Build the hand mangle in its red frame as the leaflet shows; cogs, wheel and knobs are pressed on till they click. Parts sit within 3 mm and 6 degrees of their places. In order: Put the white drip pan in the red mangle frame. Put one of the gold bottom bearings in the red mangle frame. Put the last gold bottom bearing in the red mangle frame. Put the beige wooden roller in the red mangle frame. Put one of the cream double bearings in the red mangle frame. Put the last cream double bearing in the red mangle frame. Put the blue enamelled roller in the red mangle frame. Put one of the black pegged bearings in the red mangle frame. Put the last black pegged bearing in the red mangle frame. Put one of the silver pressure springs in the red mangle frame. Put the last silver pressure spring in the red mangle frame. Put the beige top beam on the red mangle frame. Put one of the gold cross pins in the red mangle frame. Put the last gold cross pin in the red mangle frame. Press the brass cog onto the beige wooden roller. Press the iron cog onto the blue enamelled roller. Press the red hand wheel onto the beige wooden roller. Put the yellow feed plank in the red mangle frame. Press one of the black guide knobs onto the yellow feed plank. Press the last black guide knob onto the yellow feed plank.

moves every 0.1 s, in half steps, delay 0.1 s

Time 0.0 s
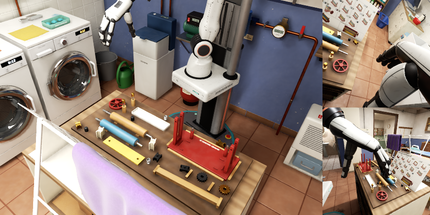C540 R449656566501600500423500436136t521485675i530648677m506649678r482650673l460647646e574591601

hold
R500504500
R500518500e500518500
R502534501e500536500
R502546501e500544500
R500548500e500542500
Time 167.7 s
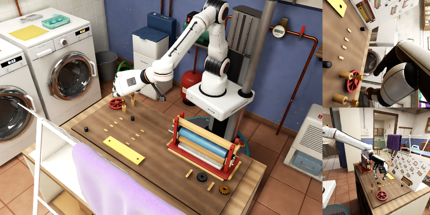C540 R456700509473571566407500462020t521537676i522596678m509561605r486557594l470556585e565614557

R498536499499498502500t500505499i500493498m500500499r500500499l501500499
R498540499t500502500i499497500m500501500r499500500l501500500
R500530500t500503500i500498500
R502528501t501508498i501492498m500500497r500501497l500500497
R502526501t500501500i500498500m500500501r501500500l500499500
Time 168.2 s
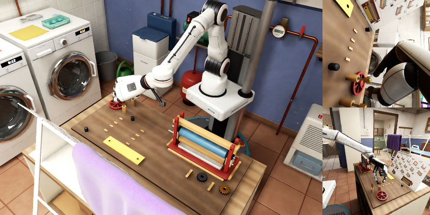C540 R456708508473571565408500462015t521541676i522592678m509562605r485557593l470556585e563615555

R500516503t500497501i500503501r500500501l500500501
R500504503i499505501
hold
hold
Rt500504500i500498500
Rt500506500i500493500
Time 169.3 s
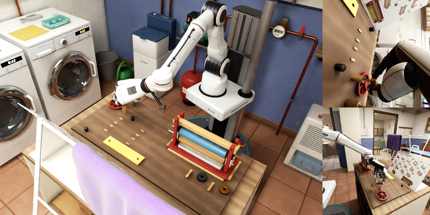C540 R456711508472571565408500461003t522548677i523585678m508562606r486557594l470556585e562616554

Rt500502499i500498499m501500500
Rt500506499i500495499m500500496r500500497l500500497
Rt501507498i501494498r499500496l501500496
Rm500500495r499500496
Rt501507498i501494498m500500495r500500496l501501496
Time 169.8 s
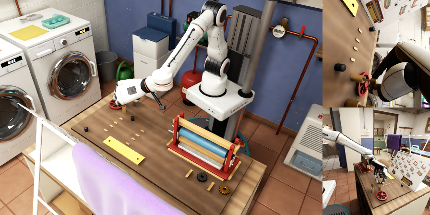C540 R456711508472571565408500461001t522550676i523583677m509562602r486557590l470556581e562616554

Rr500501496
Rm500500496r500501496l500501497
Rm500500496r500501496l500501497
Rt500508498i501493498m500500496r500501496l500501497
Rt501514496i502487496m500500496l500501497
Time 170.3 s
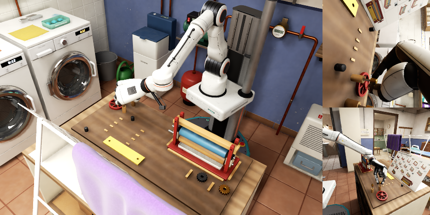C540 R456711508472571565408500461001t522550676i523583677m509563595r486558584l470557576e562616554

Rt501516495i502485495m500501496r499501497
Rr499502498l500501498
Rm500501498
Rr500502498l500501499
Rm500500499
R502494501
R502478501
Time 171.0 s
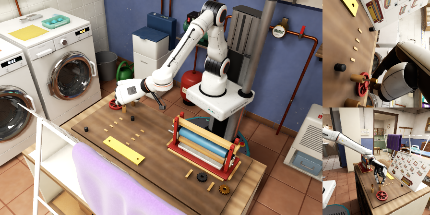C540 R456711508472571565408500461001t521551676i523582677m509564590r486561579l469560572e562615554

R502462501
R502454501
R503454500500502497500
R510452498497504497500
R519450493494504498500
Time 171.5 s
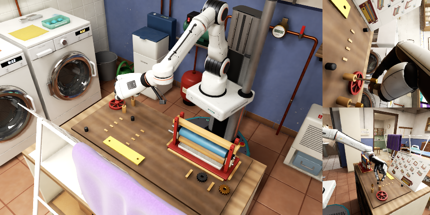C540 R456701508474571565407500462001t521551676i523582677m509564589r486561579l469560572e565614557

R541438483487510494500
R560424470480516493500
R578422462472520492500
R593428456469522489500
R600436455467524490500
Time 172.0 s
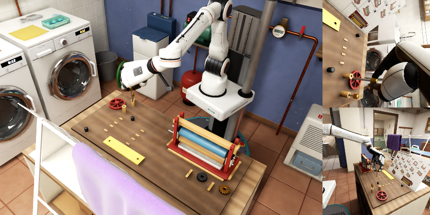C540 R471684500484583553404499474001t521551676i523582677m509564589r486561579l469560572e572611563

R603444454465526491500
R607452453463526491500
R609460454463526494500
R613466452461528496500
R616474452461528496500
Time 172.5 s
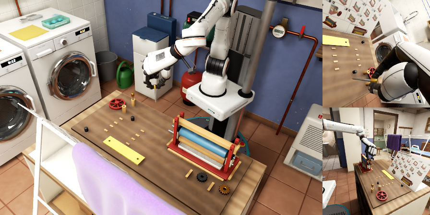C540 R501671485497597524400498497001t521551676i523582677m509564589r486561579l469560572e579609571

R619482452462526498500
R619488452460526500500
R620492450461526503500
R618498449461528503500
R617506448462526504500
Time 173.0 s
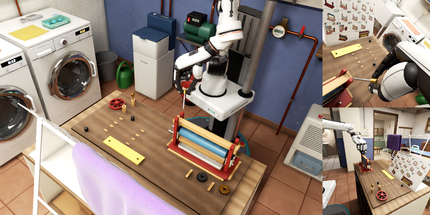C540 R532668469495599488402498522001t521551676i523582677m509564589r486561579l469560572e583609577

R620514448462526507500
R618522449464524511500
R617530451464524511500
R614540448465524512500
R614550448467524514500
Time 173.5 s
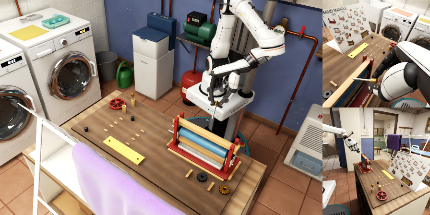C540 R563672453477588458411499545001t521551676i523582677m509564589r486561579l469560572e587610567

R604562453471522515500
R591568460474518515500
R567566468481512510500
R545554478486508507500
R519528490
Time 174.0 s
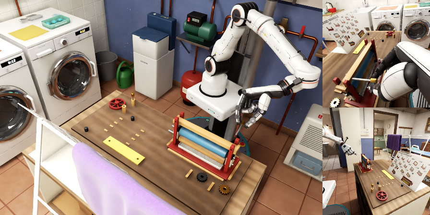C540 R586687441457572445421499561001t521551676i523582677m509564589r486561579l469560572e600617548

hold
R499498502
hold
hold
R499500502
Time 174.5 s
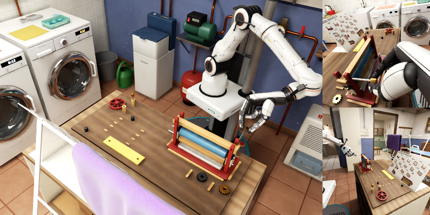C540 R588690440457571444421500561001t521551676i523582677m509564589r486561579l469560572e600617547

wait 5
R497498500
hold
hold
R497498503
hold
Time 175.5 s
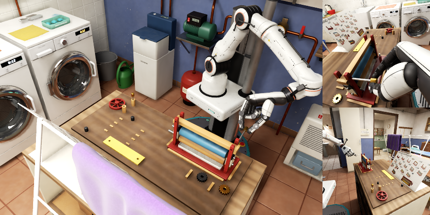C540 R587690440457571444421500561001t521551676i523582677m509564589r486561579l469560572e600617547

R499498502
R498502496496506502500
R495504493495510503500
R495504493t503515495
hold
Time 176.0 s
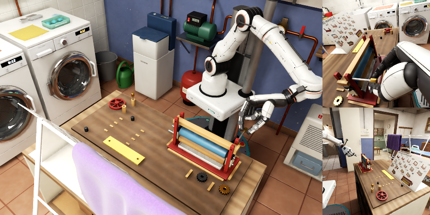C540 R587690439453569445424500565001t521551676i523582677m509564589r486561579l469560572e601618544

R497498500
hold
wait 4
R500498500
hold
hold
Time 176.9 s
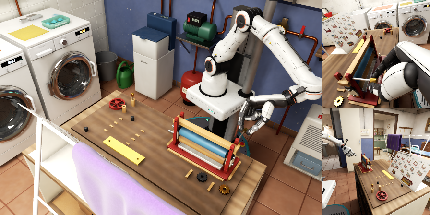C540 R587690438453569445424500564001t521551676i523582677m509564589r486561579l469560572e601618544

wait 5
R496498499
R493498496
R494498495
R495498496
hold
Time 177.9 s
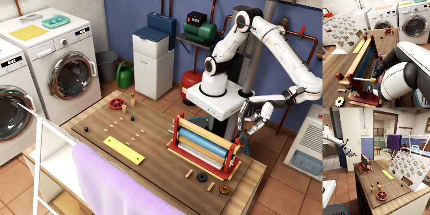C540 R586690437453569445424500565001t521551676i523582677m509564589r486561579l469560572e601619543

R499498502500498500500
hold
hold
hold
R497500500497500503500
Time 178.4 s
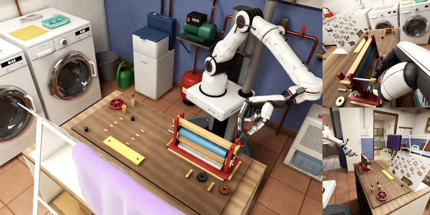C540 R586690437454569444423500564001t521551676i523582677m509564589r486561579l469560572e601619544

R494502498495498506500
R488502490
R483500480
R481498476
R480498477
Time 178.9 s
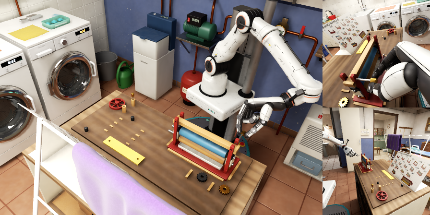C540 R583691433452567443423499563001t521551676i523582677m509564589r486561579l469560572e601620541

R480498480
R482498481
R486498483
R486498485
R488498487
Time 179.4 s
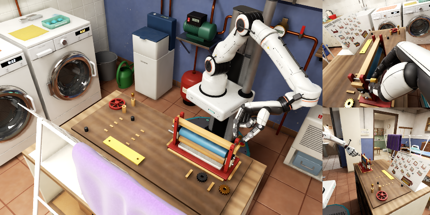C540 R578691428452567443423499563001t521551676i523582677m509564589r486561579l469560572e600621538

R488498487
hold
R496498499
hold
hold
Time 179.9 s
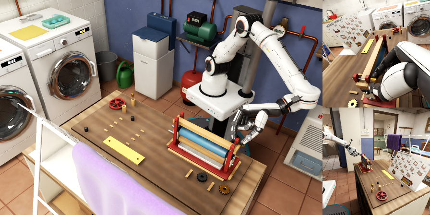C540 R576691425453567443423499563001t521551676i523582677m509564589r486561579l469560572e600622537

Rt501508498i501492498
Rt500501500i500499500
Rt500499500i500501500
Rt500499500i500501500
Rt501498500i500502500
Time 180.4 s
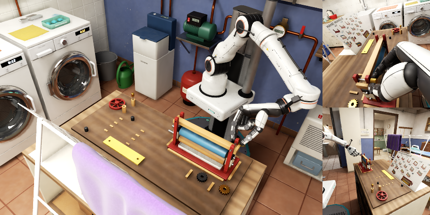C540 R576691425452567443422499563004t521549676i522584678m509564589r486561579l469560572e600622537

Rt500498500i499502500
Rt500491500i499509500m500498504r500498505l501497503
Rt500490500i499510500m500497506l500498504
Rt500492500m500499510r500496506l501498508
Rt500496500r500499508l501500505
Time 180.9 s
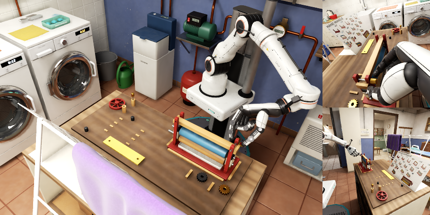C540 R576691425452567443422499563018t521539676i521595678m509561596r486558585l469557577e600622537

Ri500501500m500500504r500499506l501500503
Rm499500503r500501505l500500502
Rm499500503r500500503l500500502
Rm500500503r500500503l500500502
Rm500500503l501500502
Rm500501503l501499501
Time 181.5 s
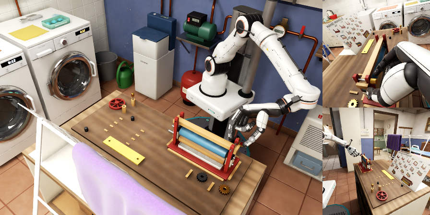C540 R576691425452567443422499563020t521537676i522597678m509561603r486557594l469557583e600622537

R506496511l501499501
R519498530l500499501
R517488541501498498500
R500474540504498495500
R469456542512498489500
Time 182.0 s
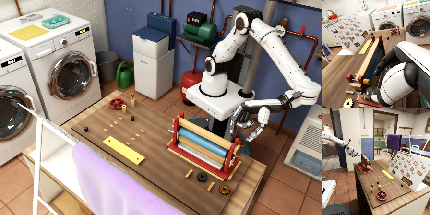C540 R579688432454568443422499562021t521537676i522597678m509562605r486557594l469556584e599619543

R437444551522498484500
R412444564528496480500
R400458572531494477500
R394472577534494476500
R392482579535494478500
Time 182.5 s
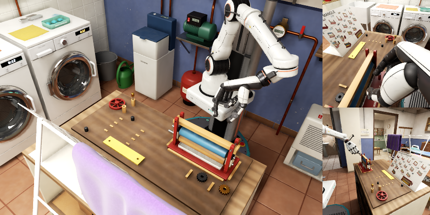C540 R557678450472587460418500558021t521537676i522597678m509562605r486557594l469556584e587611561

R389494579535494478500
R389500576535494478500
R388506577537494479500
R389512576538496480500
R389518576537496482500
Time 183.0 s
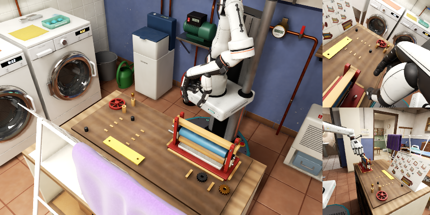C540 R529679472495599490415501552021t521537676i522597678m509562605r486557594l469556584e581610568

R389522573537494482500
R390526574538494483500
R390530574538494483500
R395532573537494485500
R393534574537492485500
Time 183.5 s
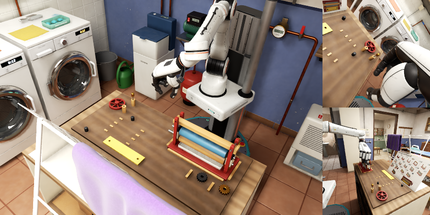C540 R501686494514596524412501547021t521537676i522597678m509562605r486557594l469556584e572612559

R396538574539492486500
R395542576539492486500
R397542573539494486500
R402542571536494489500
R415538561532492491500
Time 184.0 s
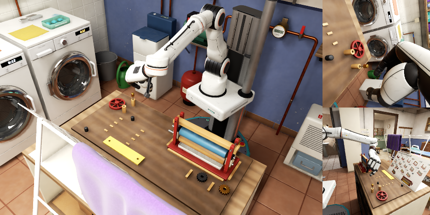C540 R475695515526579555409501541021t521537676i522597678m509562605r486557594l469556584e556620547

R437532548525494493500
R461520530515496497500
R483508514
R496500505503498503500
hold
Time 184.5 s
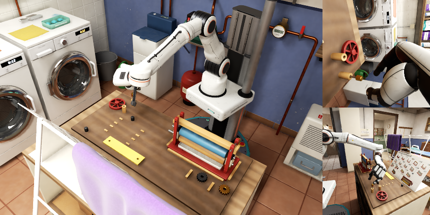C540 R465699523528570565408500539021t521537676i522597678m509562605r486557594l469556584e549624544

hold
hold
hold
R503500500
hold
hold
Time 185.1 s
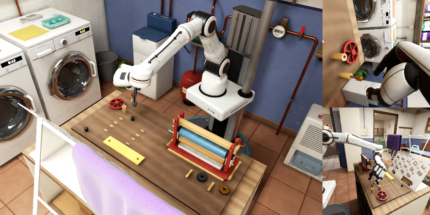C540 R466700523527570566408500539021t521537676i522597678m509562605r486557594l469556584e549624544

hold
R499518502
R498536499499498502500t500504499i500495499m500500499r500500499l501500499
R498540499t500501500i499498500m500500501l501500500
R502530501t500502500i500498500m499500500
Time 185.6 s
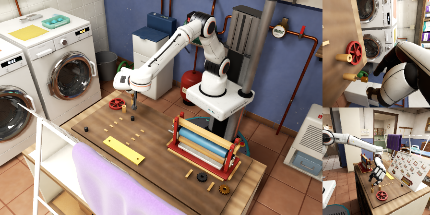C540 R465706522527570566407499538017t521539676i522594678m509562605r486557594l470556584e548625543

R500526503t501508498i501492498m500500497r500501497l500500498
R500526503t500499500i500499500m500500501r499500500l500500501
R502516501t500504499i500495499m500500499r500500499l500500499
Rt500497501i499503501m500500502r500500502l500500502
Rt500502500i500498499m500501500r500500501l501500500
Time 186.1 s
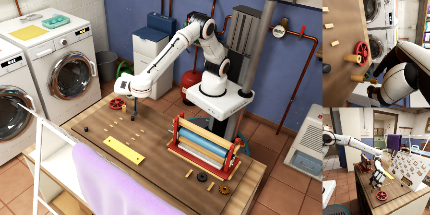C540 R465711522526571566407499538012t522543675i522590677m509561604r486557593l470556584e548626542

R500498503t500497501i500503501m500500502l500500501
Rt500502500i500497500m499500500r500500499
Rt501507499i501492499m500500496r500500496l500501497
Rt500503501i500498501m500500501r500500501l501500500
Rt499501501i499499501m500500502r500500502
Rt499501501i499498501
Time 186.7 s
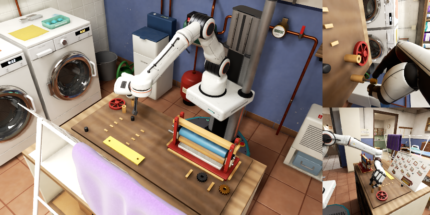C540 R465711523526571566407499538008t522546676i522588678m509561604r486557593l470556583e548626542

Rt500504500i500495500
Rt500502499i500497499
Rt500506499i501494498m500500498r500500498l500500498
Rt500499500i500499500m500501500r499500500l500500501
Rt500503499i500496499m500500499r500500499l500500499
